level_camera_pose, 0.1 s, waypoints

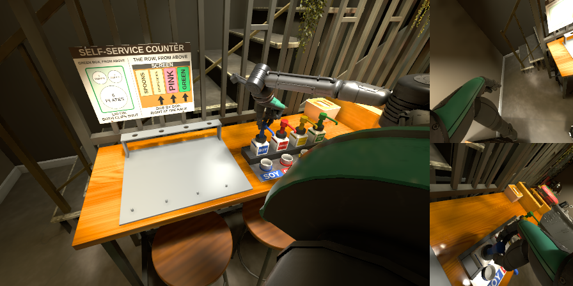R 187 354 604, 0 100 1, 73 0 68, 25, tips 15 25 124, 24 65 126, 5 65 125, -10 43 56, -22 42 51. L -492 -13 -126, 0 100 0, 71 0 -71, 96, tips 15 12 123, 21 -106 124, 4 -106 125, -13 -107 122, -28 -104 102. Base. Head -45 36. Camera 524, 0 59 81, 100 -1 0
R547589401500600501573500568025t500500500i500500500m500500500r500500500l500500500 L377497218500600500571500429096t500500500i500500500m500500500r500500500l500500500 B500500500 E500500

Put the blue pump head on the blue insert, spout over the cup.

R547589401500600501573500568030t500498500i500503500m500503500r500500501l501499500 L377497219500600500571500429096 B500501500 E501500
